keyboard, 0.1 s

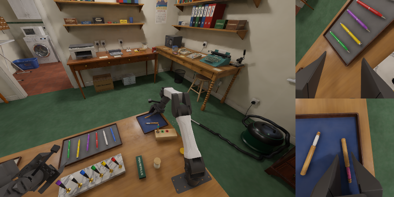R 18 627 639, -55 82 -15, -50 -17 85, 27. L -425 544 256, -17 69 71, 73 57 -38, 75. Camera 661, 0 59 81, 100 0 0

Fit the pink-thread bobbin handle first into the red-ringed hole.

R> a2 r1 w2 k1 l1
